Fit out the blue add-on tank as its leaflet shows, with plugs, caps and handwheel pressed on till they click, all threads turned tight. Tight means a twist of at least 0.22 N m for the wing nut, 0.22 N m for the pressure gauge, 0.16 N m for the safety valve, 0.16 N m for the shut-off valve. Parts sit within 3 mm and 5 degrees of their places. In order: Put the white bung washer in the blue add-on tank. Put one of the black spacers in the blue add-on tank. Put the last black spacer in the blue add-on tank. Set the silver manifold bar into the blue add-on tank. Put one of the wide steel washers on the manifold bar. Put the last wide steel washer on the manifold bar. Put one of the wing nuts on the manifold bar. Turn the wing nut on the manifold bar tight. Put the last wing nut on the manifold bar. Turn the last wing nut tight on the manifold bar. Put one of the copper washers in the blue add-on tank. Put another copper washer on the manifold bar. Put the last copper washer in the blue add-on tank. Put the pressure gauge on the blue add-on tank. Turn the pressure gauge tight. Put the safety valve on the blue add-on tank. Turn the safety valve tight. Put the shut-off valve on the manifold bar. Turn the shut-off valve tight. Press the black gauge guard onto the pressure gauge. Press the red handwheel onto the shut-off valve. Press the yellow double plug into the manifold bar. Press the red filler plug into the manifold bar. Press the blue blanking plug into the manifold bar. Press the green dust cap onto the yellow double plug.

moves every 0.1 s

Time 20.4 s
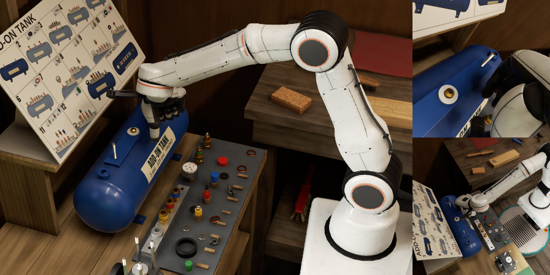C539 R471770589499600500509500600021t524537655i524597656m509562605r486558593l469556584e559658521

R552521502500530499500t500499500i500499500m500501500r500499500l501500500
R548521502500530498500t500501499i500497499m500500499r500500499l501500499
R546522502500530498500t500499500i500500501m500500503r500500503l500499502
R545524502500530498500t500501500i500498500m500500501r500500501l500500501
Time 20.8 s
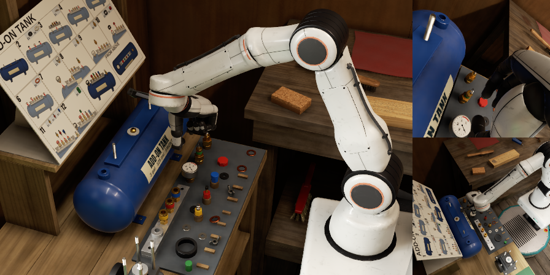C539 R492780591499600500552500585019t524538654i524595656m509562605r486557593l470555584e559658522

R545527502500530499500t500500501i500500501m500500502r500500502
R544531501500530499500
R541534501499528498500
R537536501499525498500
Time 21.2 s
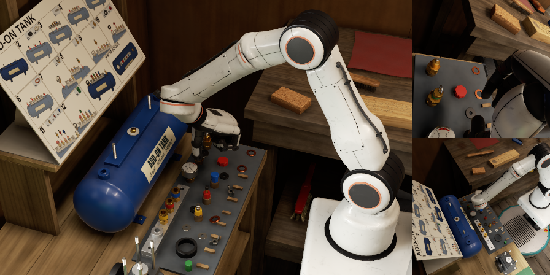C539 R510794592499600500583501555019t524538655i524595657m509562606r486557594l470555585e555662529

R526533501500519499500
R516528500500512499500
R509520499500507499500
R505513499500504500500
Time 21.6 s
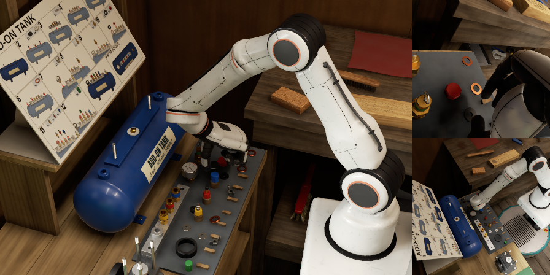C539 R516805592500600500592500540019t524538655i524595657m509562606r486557594l470556585e550667535

R502507499500502500500
hold
hold
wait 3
R500499500
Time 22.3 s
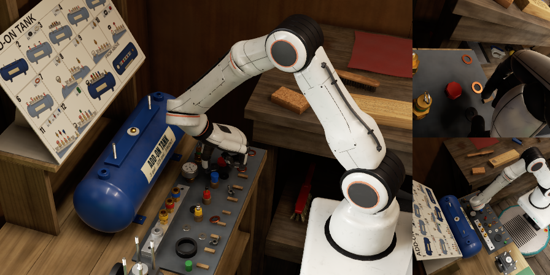C539 R516806592500600500592500539019t524538655i524595657m509562606r486557594l470556585e549668536

hold
hold
hold
R501507498
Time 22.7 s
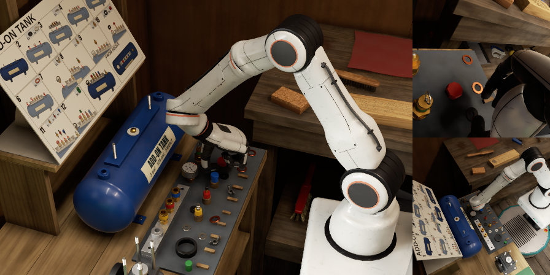C539 R516806592500600500592500539019t524538655i524595657m509562606r486557594l470556585e549668536

R501515498
R501516498
R501512498t500503500i500496500
R501510498t501505500i501494500
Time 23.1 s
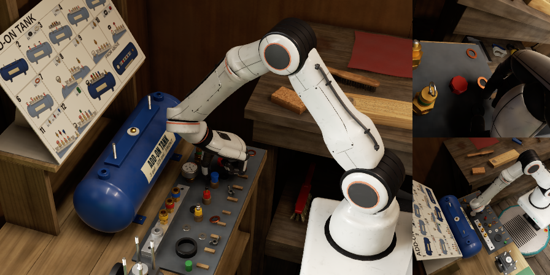C539 R516813592500600500592500539017t524539655i524593657m509562606r486557594l470556585e546671537

R501510499
R501505499i501494500
Rt500502500i500495500
R500501499i500495500
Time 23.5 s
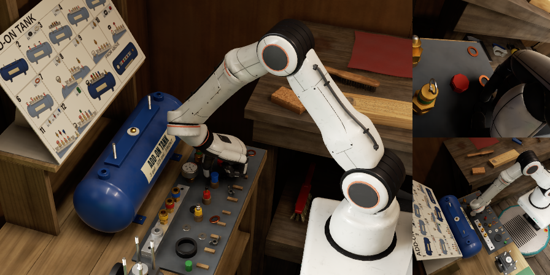C539 R517815592500600500592500539010t525544655i525588657m509562606r486557594l470556585e545672538

Rt500503500i501495500
Rt500504500i501495500
Ri501495500
Rt500500499i500498499r500500499
Rt500502498i500496498m500500496r500500497l500500497
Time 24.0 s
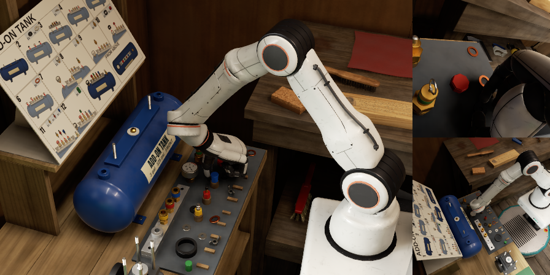C539 R517815592500600500592500539007t525545655i526586657m509561606r486557594l470556585e545672538

Rt500503498m500499495r500500496l501500496
Rr500500496l501501496
Rm500500495r500500496l501501496
R500497499i501496499m500500495r500500496
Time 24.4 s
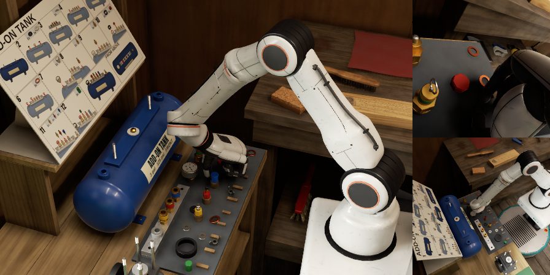C539 R517815592500600500592500539007t524545655i525586656m509561600r486557589l470556580e545672538

R500493499r500501496l500501497
R500488499m500500496r500501496l500501497
R500486498500499500500
R499482498500497500500m500501497r499501497l500501497
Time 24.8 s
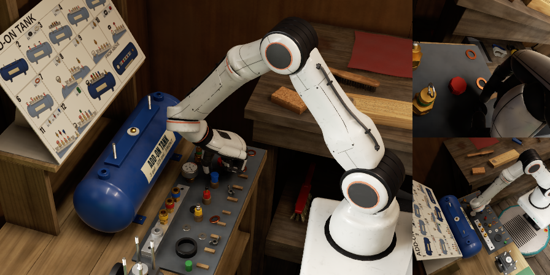C539 R516811592500600500592500539007t524545655i526586657m509561594r486558584l470558576e547670537

R497478498500495500500
R491470495500491500500m500502498r499502498
R485464492500487500500
R476458489501482500500
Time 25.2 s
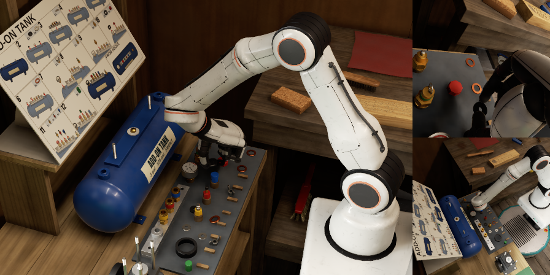C539 R512798590500600500586500552008t524545655i526586657m509563592r486560582l469558574e553664530

R469458487500478500500
R463459484500475500500
R461462483500474500500
R459464482500472500500
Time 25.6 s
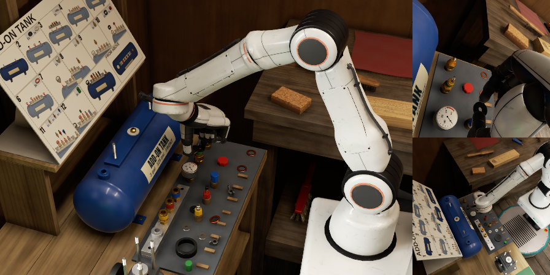C539 R497780584500600500561500579008t524545655i526586657m509563592r486560582l469558574e560658521

R458468482500472500500
R455469481500472501500
R456471481500473501500
R455473481500473501500
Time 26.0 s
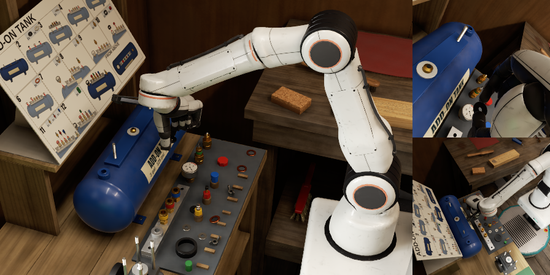C539 R477766576501600500522500598008t524545655i526586657m509563592r486560582l469558574e563656516

R455475481500474501500
R453476480500476501500
R455480481499480502500
R461485483499485502500
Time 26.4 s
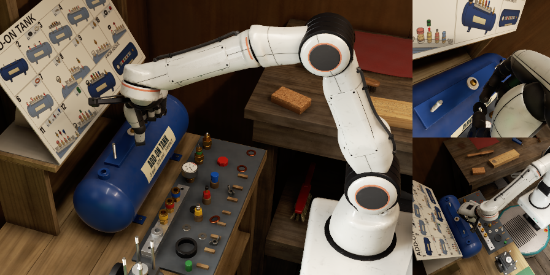C539 R457756568501600500486500599008t524545655i526586657m509563592r486560582l469558574e561656514

R468489486500489502500
R476495490500492502500
R484501493499495501500
R492502496
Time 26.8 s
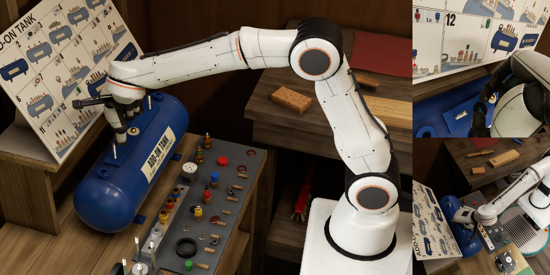C539 R445754563501600500473500596008t524545655i526586657m509563592r486560582l469558574e556658514

hold
hold
hold
R499501496
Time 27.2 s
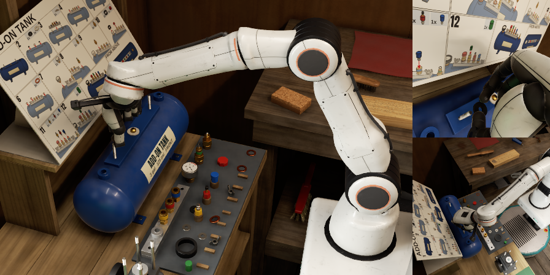C539 R444754563500600500473500596008t524545655i526586657m509563592r486560582l469558574e556659514

R497503494
R497504494
R498503496
R499504497
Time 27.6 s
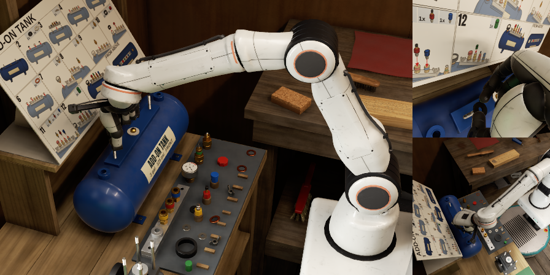C539 R443756561500600500473500596008t524545655i526586657m509563592r486560582l469558574e554659513

R500506498
R501507499
R501506499
hold
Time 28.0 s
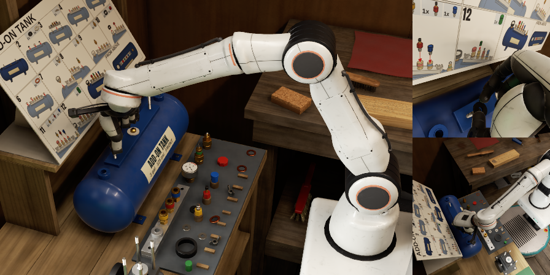C539 R443759561500600500473500596008t524545655i526586657m509563592r486560582l469558574e553660514

hold
hold
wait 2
R502500498
hold
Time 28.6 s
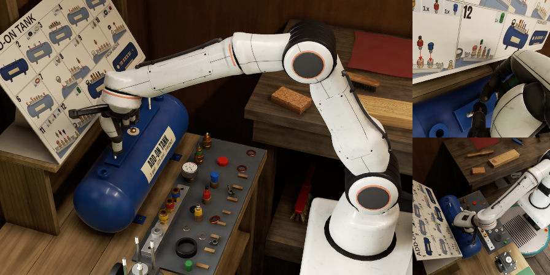C539 R443759561500600500473500596008t524545655i526586657m509563592r486560582l469558574e554660514

hold
hold
R501504499
R501509499
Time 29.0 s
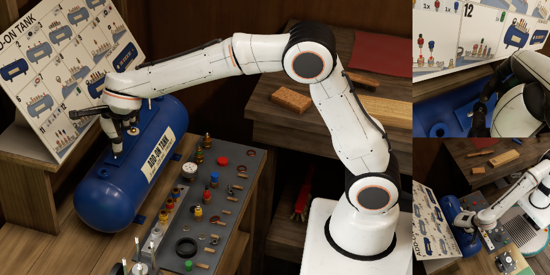C539 R443760561500600500473500596008t524545655i526586657m509563592r486560582l469558574e553660514

R501512499
R501511498
R501510498
R501511499
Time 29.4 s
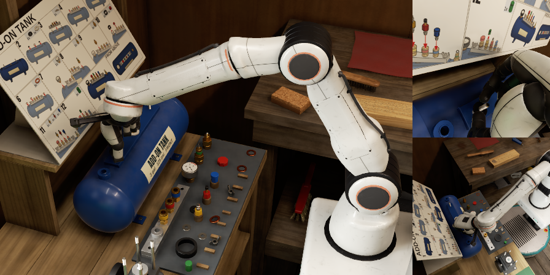C539 R443765561500600500473500596008t524545655i526586657m509563592r486560582l469558574e552661514

R501512499
R501511499
R501508499
R501505499t501503499
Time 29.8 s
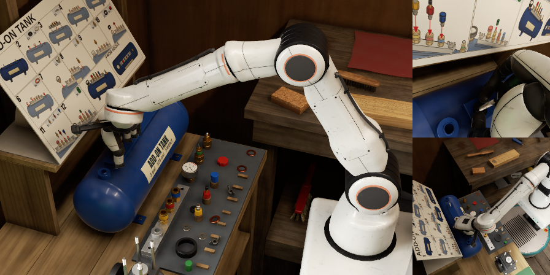C539 R443770561500600500473500596008t524545655i526586657m509563592r486560582l469558574e550662514

Rt500501500i500499500
R501501498t500499500i500501500
Ri500502500
Rt500497500i500503500
Rt500497500i500503501
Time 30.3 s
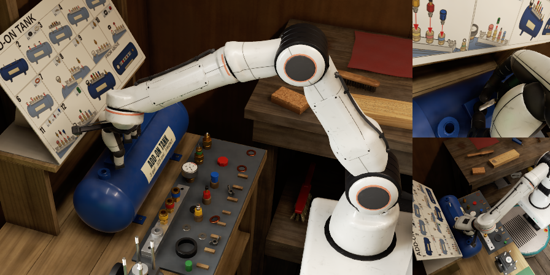C539 R443770561500600500473500596010t525544655i526586656m509563592r486560582l469558574e550662514

R500500499t500493501i499508501m500499502r500499502l500499502
Rt499494501i498508501m500499507r500500504
Ri498508501m500499509r500499505l501496505
Rt499497500i498505501m500500508r500500505l501498507
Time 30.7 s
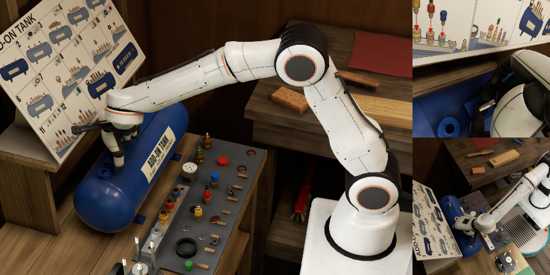C539 R443770561500600500473500596019t524538655i524594656m509562598r486559585l469557577e550662514

Rm500501508r500500505
Rt500499499m500501507r500500503l500501504
Rt500502500m500500504r500500503l501500503
Rt501504500m500499500
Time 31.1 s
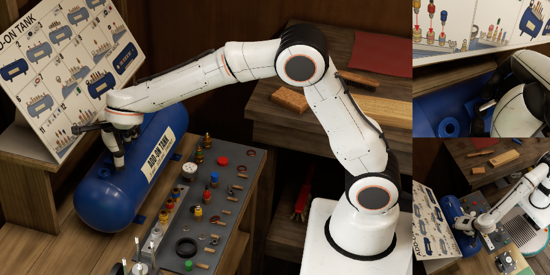C539 R443770561500600500473500596021t524536655i524595656m509563607r486559591l469556583e550662514

Ri499501501r500499502
Rt500499500i499504501
R501499499i499505501r500499501
R501495499r500499501
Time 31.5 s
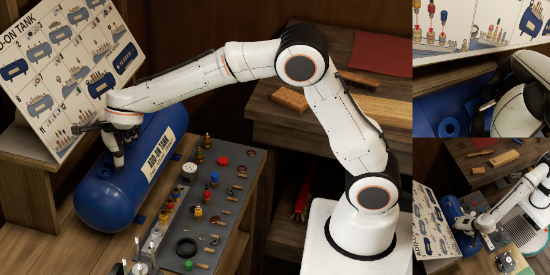C539 R443770561500600500473500596020t524538655i524597656m509562605r486558593l470555584e550662514

R501487499r500499501
R502477499i500499500
R508469497i500497500
R516470495499500499500
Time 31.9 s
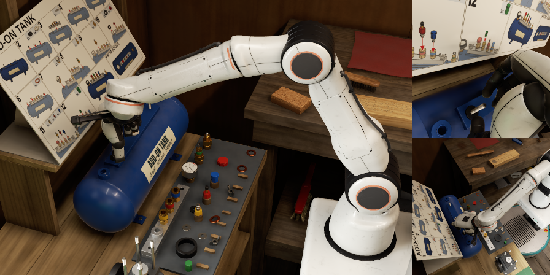C539 R444761561500600500473500596022t524537655i523598657m509562605r486557594l470555584e554660513

R531488491498500498500
R545509488496500497500t500497500i500502499
R550522486495500496500t498492506i498508506
R550526486494500495500t495489515i498513517
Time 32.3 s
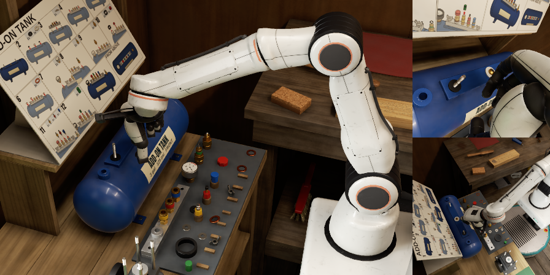C539 R462762556503600495473506596026t523534656i523600658m509562605r486557594l470555584e567654511

R547527487494500494500t498485519i499514519
R546529488493500494500t502489514i500507512
R545533488493500495500t502494506i500505504
R542535489494500495500
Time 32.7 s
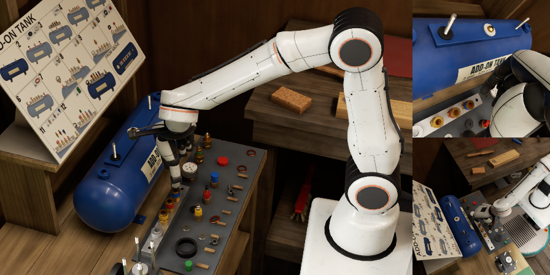C539 R482776551510598485474517595048t523518676i522614677m509562605r486557594l470555584e575651511

R537538489494500495500t501499501i500502501
R530538492495500496500t502498501
R521534494497500497500t499498500
R513527496498500498500
